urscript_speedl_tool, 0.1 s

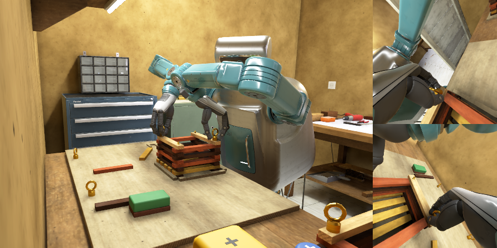R -78 200 950, 0 100 0, -55 -1 -83, 5, tips 16 37 123, 21 56 124, 3 60 126. L 97 199 893, 0 100 0, -100 0 -3, 15, tips 15 -31 124, 21 -62 126, 4 -61 125. Base. Camera 338, 0 18 98, 100 -1 0

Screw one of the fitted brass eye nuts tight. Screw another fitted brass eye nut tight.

speedl(in_tool([0.000, 0.000, 0.000, 0.00, 0.00, 0.00]), a=5) # right
rq_move(255) # right
set_thumb([0.000, 0.000, 0.000]) # right
set_index([0.000, 0.000, 0.000]) # right
set_middle([0.000, 0.000, 0.000]) # right
speedl(in_tool([0.004, 0.008, 0.001, -0.01, 0.00, -1.53]), a=5) # left
rq_move(182) # left
set_thumb([-0.001, 0.036, -0.001]) # left
set_index([0.000, -0.047, -0.005]) # left
set_middle([0.000, -0.044, -0.001]) # left
set_base([0.000, 0.000, 0.00])
